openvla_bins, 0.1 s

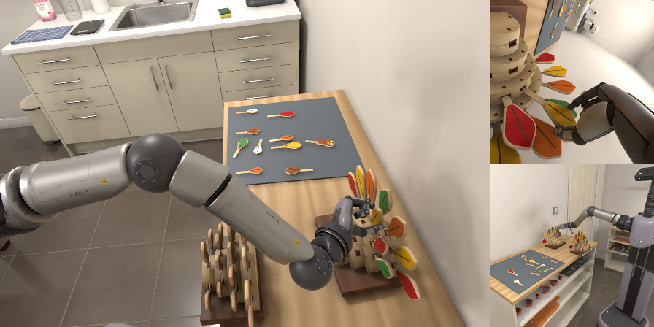R 254 103 649, 95 4 31, -16 -80 57, 20, tips 12 17 104, 13 61 105, 6 38 55, -9 35 50. Base. Camera 712, -11 -74 -67

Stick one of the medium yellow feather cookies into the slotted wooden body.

128 128 128 128 128 128 14 128 128 128 128 128 128 128 128 128 128 128 128 128 128 128
